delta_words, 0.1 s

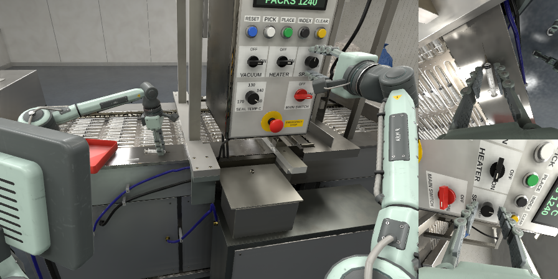R 269 107 644, -20 0 98, -3 -100 0, 46. L -175 498 872, 10 99 10, 3 10 -99, 27. Camera 1446, 2 46 89, 100 -4 0

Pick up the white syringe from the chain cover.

R right 0 tipaway 0 L right 0 tipaway 0 close 27
